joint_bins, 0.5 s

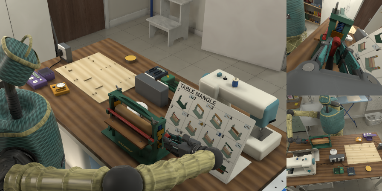R joints 119 26 48 91 17 -79 66, 659 53 151, -67 70 -25, 72 69 0, 22. Torso joints 448. Base. Camera 592 -1128 1204, -3 82 -57, 100 3 -1

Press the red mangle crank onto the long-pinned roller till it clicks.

111 125 123 127 121 136 113 0 127 128 128 128
